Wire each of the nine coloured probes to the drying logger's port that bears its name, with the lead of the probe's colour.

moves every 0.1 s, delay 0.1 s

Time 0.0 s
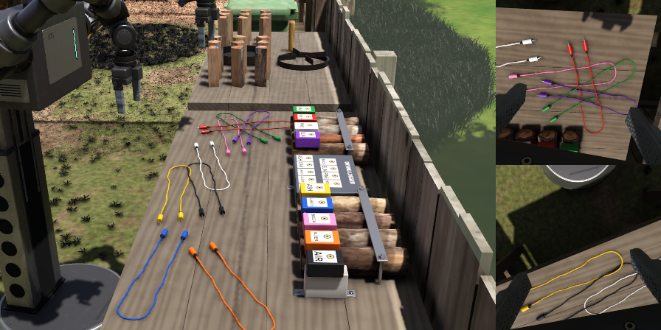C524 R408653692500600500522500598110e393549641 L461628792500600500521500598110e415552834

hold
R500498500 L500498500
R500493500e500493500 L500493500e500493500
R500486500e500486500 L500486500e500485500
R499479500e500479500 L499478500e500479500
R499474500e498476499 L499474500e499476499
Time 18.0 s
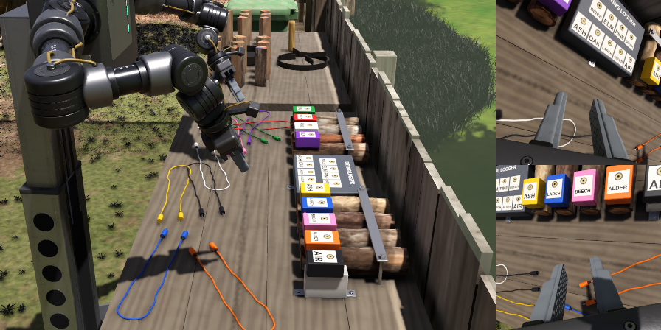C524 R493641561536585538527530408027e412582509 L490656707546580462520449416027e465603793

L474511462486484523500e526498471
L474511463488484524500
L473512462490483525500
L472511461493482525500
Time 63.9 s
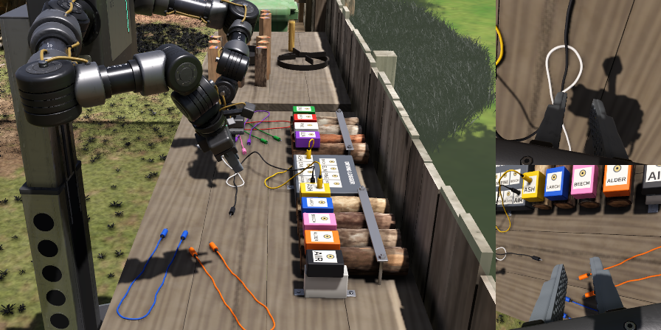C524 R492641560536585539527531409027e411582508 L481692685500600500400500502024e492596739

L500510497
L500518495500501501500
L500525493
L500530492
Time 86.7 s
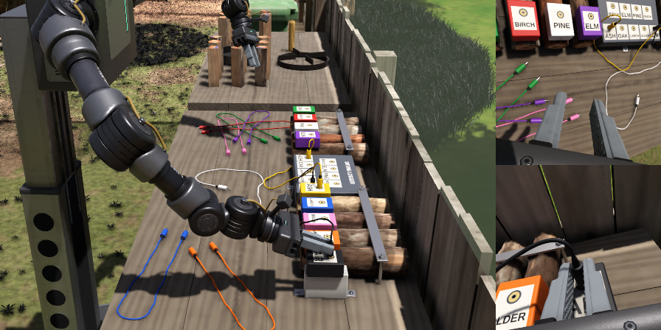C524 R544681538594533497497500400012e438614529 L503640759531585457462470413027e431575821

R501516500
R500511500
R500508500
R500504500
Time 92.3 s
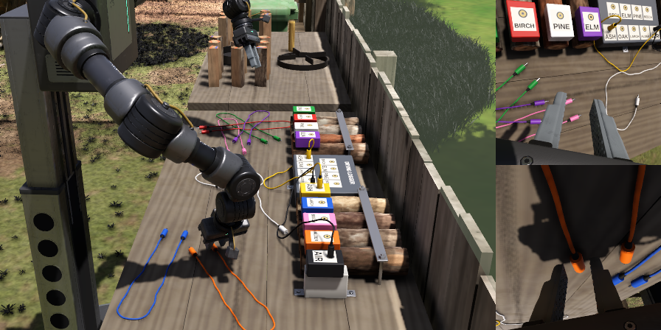C524 R476709584474581553411500455026e450609535 L504640759531585457462470413027e431576821

R500506500500500500473
hold
hold
hold
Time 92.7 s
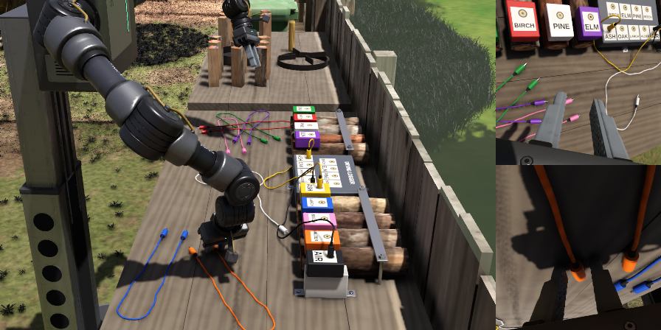C524 R476710583473581553411500455013e450610536 L504640759531585457462470413027e431576821

hold
hold
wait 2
R501497501
R501492500
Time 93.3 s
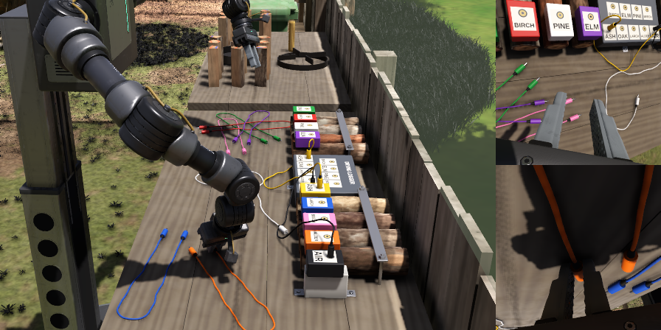C524 R476710583473581553411500455012e450610536 L504640759531585457462470413027e431576821

R501482500
R501472499500500498500
R503461497499498492500e485472476
R506454495499495484500e478466470
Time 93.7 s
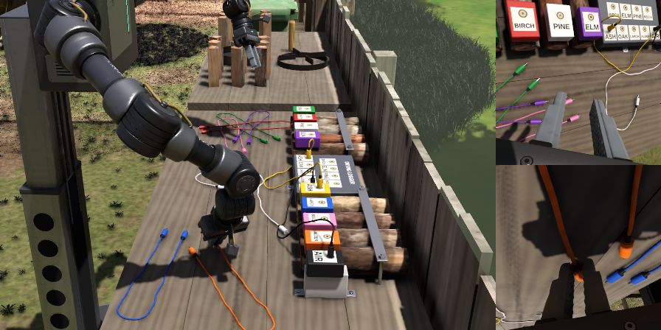C524 R476702583475581553411502455012e447603530 L504640759531585457462470413027e431576821

R508454494498492477500
R510458493496490473500
R511465492494489472500
R513470491493489472500
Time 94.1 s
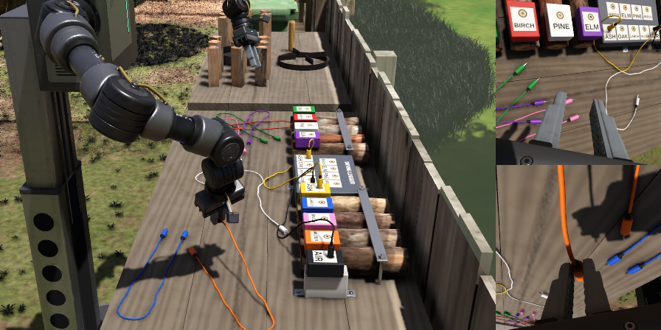C524 R480684581497588547421527444012e435591518 L504640759531585457462470413027e431576821

R513477491491489473500
R514479491489490474500
R514480491488490474500
R514482490487489475500
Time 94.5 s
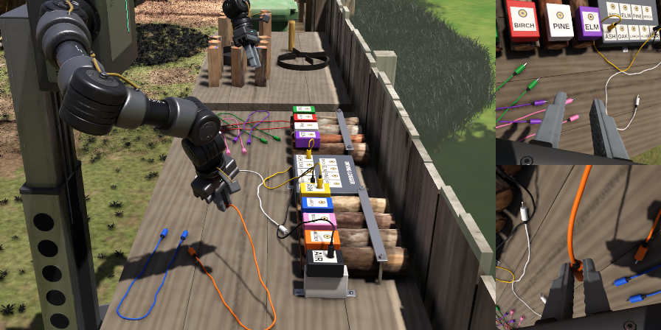C524 R485675577525590536445544429012e425587513 L504640759531585457462470413027e431576821

R514483489485489476500
R515483489483490476500
R516483488482491477500
R518483487481491477500
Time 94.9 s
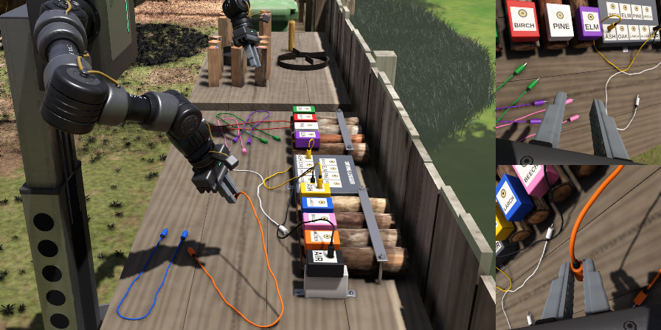C524 R491668573550583523472541413012e419586511 L504640759531585457462470413027e431576821

R523484485479492478500
R526487484478493480500
R533493482478494481500e505509503
R537499480480495483500e508514505
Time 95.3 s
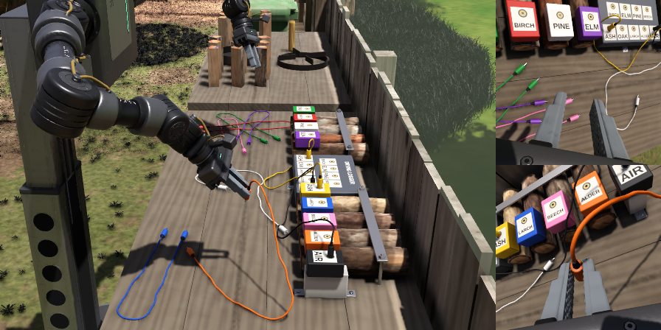C524 R501661567571570507491519402012e417589511 L504640759531585457462470413027e431576821

R533505482485497488500
R525508488491498493500
R514506494
hold
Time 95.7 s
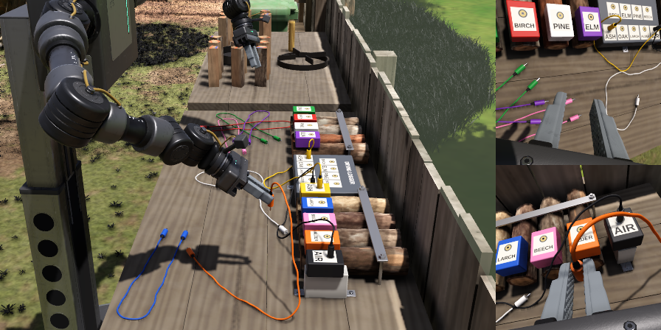C524 R513664560581559498497501400012e421594513 L504640759531585457462470413027e431576821

R500500500
R500499500499500500500
hold
R500500500
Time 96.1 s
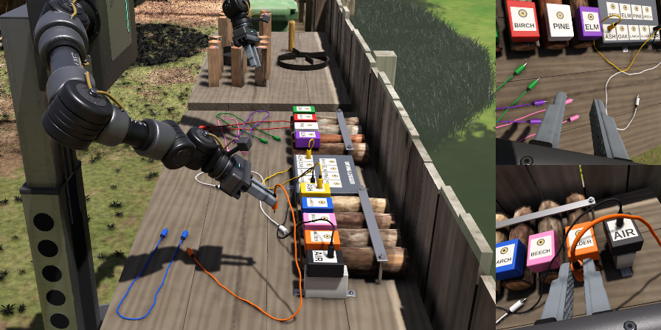C524 R513664560581559498497500400012e421594513 L504640759531585457462470413027e431576821

hold
R502500499
R508500498
R518499496
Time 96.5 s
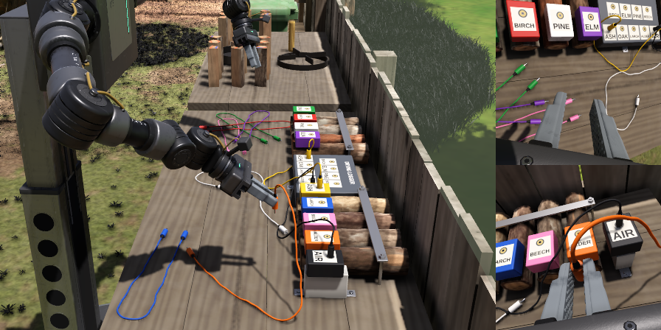C524 R514664560581559498497500400012e422594513 L504640759531585457462470413027e431576821

R527500494
R536501493
R541503493
R541508496
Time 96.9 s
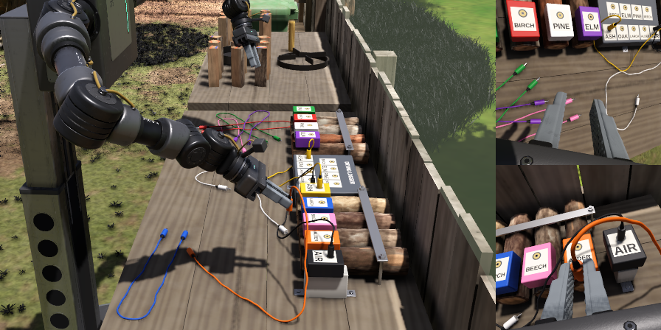C524 R526664557581559498497500400012e430595517 L504640759531585457462470412027e431576821

R537517500e528510517
R530522504e526512518
R523523506
R516519506
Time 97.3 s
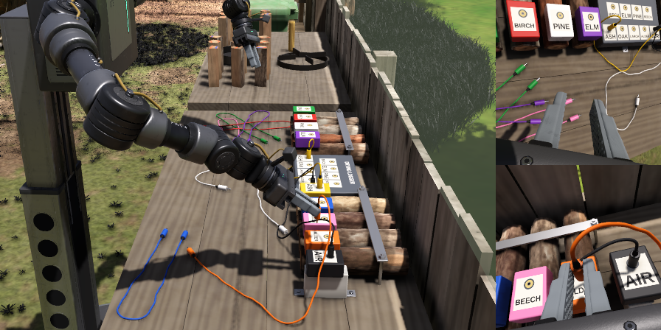C524 R540671558581559498497500400012e440600524 L504640759531585457462470412027e431576821

R511515504
R507510502
R503506501
R501504500
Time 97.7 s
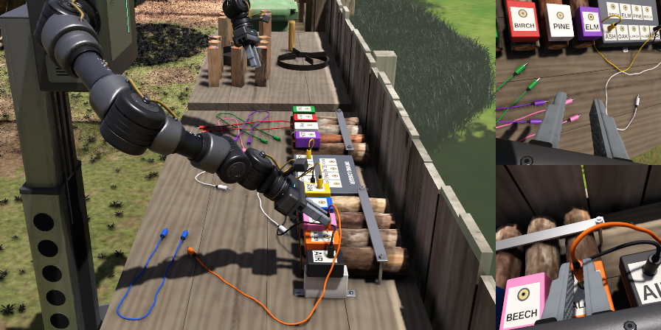C524 R545677559581559498497500400012e443603527 L504640759531585457462470413027e431576821

R500504501
R500504501
R499505500
R499506500
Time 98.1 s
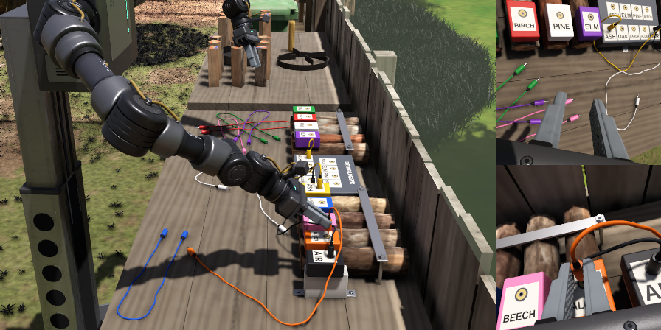C524 R545678559581559498497500400012e444605528 L504640759531585457462470413027e431576821

R500506500
R500506500
hold
hold
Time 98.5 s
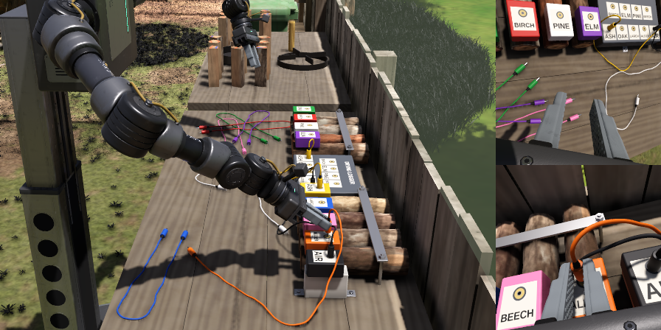C524 R544680559581559497497500400012e444606528 L504640759531585457462470413027e431576821

hold
hold
R500506500
R500510500
